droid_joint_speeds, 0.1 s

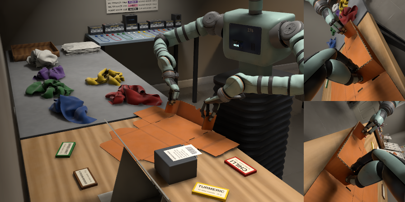R joints 46 60 -59 114 77 -46 -14, 445 -131 77, 30 0 -95, 16 99 5, 3, tips 12 29 105, 17 45 105, 2 45 106. L joints 48 56 -60 114 72 -49 -6, 443 106 78, 30 0 -95, -17 98 -5, 3, tips 11 -30 105, 18 -43 106, 4 -48 105. Torso joints 280. Base. Camera 1447 1009 686, -57 -74 -37, -79 62 -2

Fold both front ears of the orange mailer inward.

[0.12, 0.26, 0.14, 0.40, 0.04, -0.19, 0.49, 0.80, 0.010, -0.068, -0.001, 0.000, 0.075, 0.008, 0.000, 0.087, -0.001, 0.12, 0.25, 0.13, 0.44, 0.07, -0.26, 0.52, 0.80, 0.002, 0.062, 0.000, 0.001, -0.081, -0.006, 0.000, -0.050, 0.001, 0.000, 0.000, 0.000, 0.00]
